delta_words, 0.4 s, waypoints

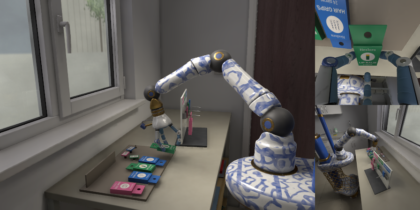R 42 426 1116, 28 96 -7, 65 -14 74, 64, tips 0 -37 147, 33 20 147, -39 22 146. Base. Camera 1351, 0 21 98, 100 2 0

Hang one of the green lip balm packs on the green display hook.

R right 159 up 35 away 42 tipaway 6 ccw 1 tipleft 28 close 15t500507499i493490497m500500500 B500500500
